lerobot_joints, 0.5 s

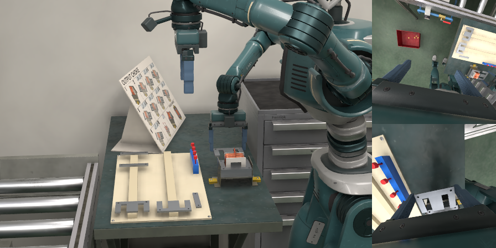R joints 81 86 -117 133 -115 62 -38, 263 -319 73, 1 7 -100, -100 0 -1, 96. L joints 135 46 -111 96 -59 100 -133, 430 234 442, 0 0 -100, 0 -100 0, 110. Torso joints 482. Base. Camera 515 1585 788, -6 -95 -31, -100 6 -1
{"right_j1.pos": 80.9, "right_j2.pos": 86.1, "right_j3.pos": -117.0, "right_j4.pos": 133.2, "right_j5.pos": -114.8, "right_j6.pos": 61.8, "right_j7.pos": -37.8, "right_grip.pos": 87, "left_j1.pos": 134.9, "left_j2.pos": 45.8, "left_j3.pos": -110.8, "left_j4.pos": 95.8, "left_j5.pos": -58.6, "left_j6.pos": 99.8, "left_j7.pos": -132.9, "left_grip.pos": 100, "t1.pos": 482.1, "forward.pos": 0.0, "left.pos": 0.0, "turn_left.pos": 0.0}

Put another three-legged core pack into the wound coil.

{"right_j1.pos": 79.5, "right_j2.pos": 86.0, "right_j3.pos": -117.7, "right_j4.pos": 134.2, "right_j5.pos": -116.8, "right_j6.pos": 60.7, "right_j7.pos": -35.9, "right_grip.pos": 78, "left_j1.pos": 134.9, "left_j2.pos": 45.8, "left_j3.pos": -110.8, "left_j4.pos": 95.8, "left_j5.pos": -58.6, "left_j6.pos": 99.8, "left_j7.pos": -132.9, "left_grip.pos": 100, "t1.pos": 482.1, "forward.pos": -0.2, "left.pos": -0.1, "turn_left.pos": 0.0}
